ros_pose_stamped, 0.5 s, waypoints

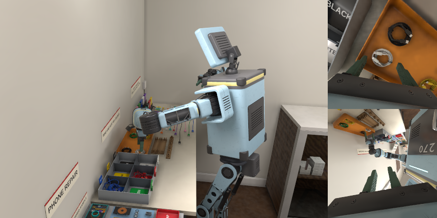R 345 -202 353, -10 98 -20, -99 -12 -9, 31. L 420 353 51, 3 5 -100, 79 -62 -1, 84. Base. Camera -604 1449 872, 57 -74 -35, -78 -62 3
right_pose: {position: {x: 0.3453, y: -0.2021, z: 0.3532}, orientation: {x: -0.596, y: 0.492, z: 0.450, w: 0.447}}
right_gripper: {position: 0.0307}
left_pose: {position: {x: 0.4195, y: 0.3533, z: 0.0507}, orientation: {x: -0.899, y: -0.437, z: -0.022, w: 0.015}}
left_gripper: {position: 0.0835}
base: {forward: 0.0000, left: 0.0000, turn_left: 0.000}

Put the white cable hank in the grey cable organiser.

right_pose: {position: {x: 0.3456, y: -0.2021, z: 0.3534}, orientation: {x: -0.596, y: 0.492, z: 0.450, w: 0.447}}
left_pose: {position: {x: 0.4199, y: 0.3534, z: 0.0147}, orientation: {x: -0.899, y: -0.437, z: -0.027, w: 0.012}}
base: {forward: 0.0001, left: -0.0001, turn_left: 0.000}
